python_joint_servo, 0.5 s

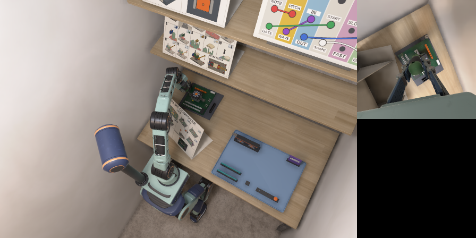R joints -7 23 17 88 -12 57 -49, 571 181 193, 23 3 -97, 95 -24 21, 31. Torso joints 261. Base. Camera -117 -563 1800, 26 37 -89, 52 -83 -19
arm.servo_j([-0.130, 0.404, 0.290, 1.536, -0.202, 1.000, -0.852])
arm.gripper.move(0.031)
torso.move(0.261)
base.move(0.000, 0.000, 0.000)

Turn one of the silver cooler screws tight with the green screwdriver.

arm.servo_j([-0.294, 0.395, 0.076, 1.541, -0.095, 0.986, 0.218])
arm.gripper.move(0.024)
